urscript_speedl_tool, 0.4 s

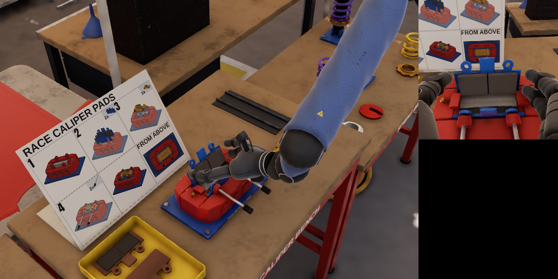R -9 873 864, -66 50 56, 68 8 73, 122, tips 0 -73 177, 15 72 179, -15 72 178. Base. Camera 1000, -2 68 74, 100 2 0

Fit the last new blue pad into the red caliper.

speedl(in_tool([0.028, -0.003, 0.006, -0.13, -0.49, 0.71]), a=5)
rq_move(94)
set_thumb([0.000, 0.019, -0.001])
set_index([0.000, -0.040, -0.001])
set_middle([0.000, -0.043, -0.001])
set_base([0.000, 0.000, 0.000])
